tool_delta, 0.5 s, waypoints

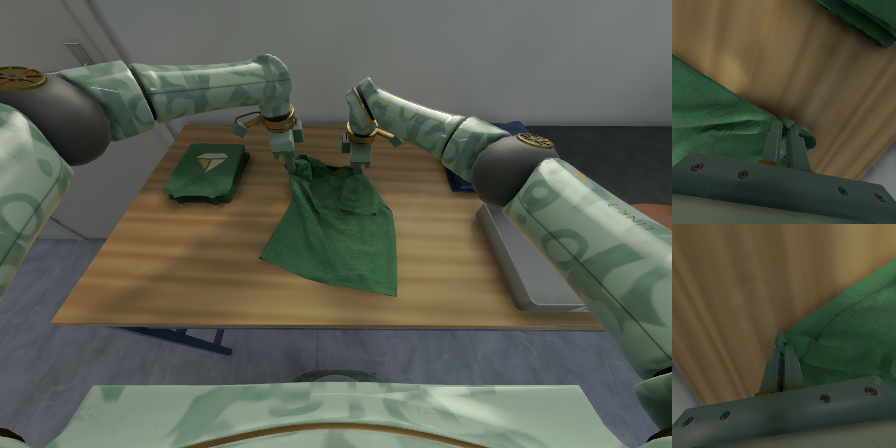R 58 439 502, -1 98 21, -1 21 -98, 4. L -119 396 471, 1 99 12, -13 -12 98, 8. Base. Head 0 55. Camera 471, 0 82 57, 100 0 0

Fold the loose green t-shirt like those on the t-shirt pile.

R500500500500500500496 L526479505503501492499 B500500500
